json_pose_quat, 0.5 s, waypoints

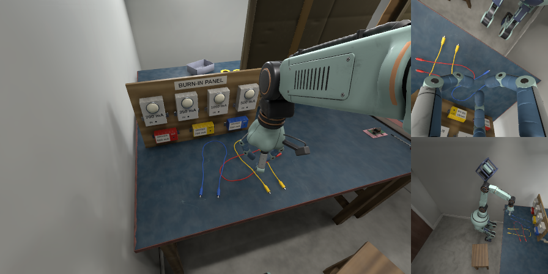R 344 -51 995, 0 0 -100, 0 100 0, 22, tips 0 -19 133, 17 10 132, -16 10 132. Base. Head -16 43. Camera 65 187 1408, 70 -20 -68, -28 -96 0
{"arm": {"position": [0.344, -0.051, 0.995], "rotation": [0.001, 0.000, -1.000, 0.000], "gripper": 0.022, "thumb": [0.000, -0.019, 0.133], "index": [0.017, 0.010, 0.132], "middle": [-0.016, 0.010, 0.132]}, "base": [0.000, 0.000, 0.000], "head": [-0.279, 0.750]}

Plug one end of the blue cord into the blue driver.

{"arm": {"position": [0.342, -0.051, 0.996], "rotation": [0.000, 0.000, -1.000, 0.000], "thumb": [0.000, -0.019, 0.132], "index": [0.016, 0.009, 0.133], "middle": [-0.016, 0.010, 0.133]}, "base": [0.026, 0.000, 0.000]}
